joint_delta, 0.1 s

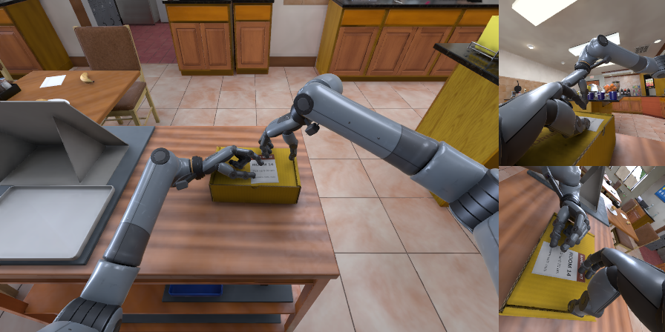R joints 60 47 -50 91 82 -70 -19, 628 -90 950, -2 -13 -99, 37 92 -13, 55, tips 17 11 124, 27 83 124, 6 82 124, -16 83 121. L joints 20 13 -7 92 98 -65 -33, 562 -9 943, -17 -86 -48, -58 48 -66, 6, tips 19 -40 123, 27 -80 125, 6 -45 65, -14 -43 58. Torso joints 640. Base. Head 0 45. Camera 130 -1 1398, 71 0 -71, 0 -100 0

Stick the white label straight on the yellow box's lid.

R502495495494498499500503t500500500i501506501m500500500r500500500 L503501500494500497497508t497508502i500500500m500500500r500500499 B500500500
